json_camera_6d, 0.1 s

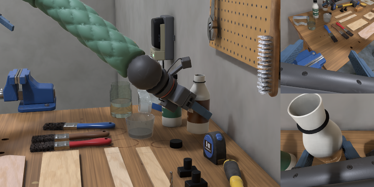R 164 49 1243, 74 49 47, 41 22 -88, 58. L -483 -211 1527, 77 54 -34, -56 32 -76, 110. Camera 454, -2 -97 -26
{"right": {"position": [0.164, 0.049, 1.243], "rotation": [0.538, -0.842, 0.039, 0.412, 0.222, -0.884], "gripper": 0.058}, "left": {"position": [-0.483, -0.211, 1.527], "rotation": [0.307, -0.775, -0.552, -0.560, 0.322, -0.763], "gripper": 0.110}}

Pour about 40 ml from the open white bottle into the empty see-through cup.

{"right": {"position": [0.179, 0.069, 1.249], "rotation": [0.521, -0.854, 0.018, 0.406, 0.229, -0.885], "gripper": 0.055}, "left": {"position": [-0.483, -0.211, 1.526], "rotation": [0.307, -0.776, -0.551, -0.561, 0.321, -0.763], "gripper": 0.110}}
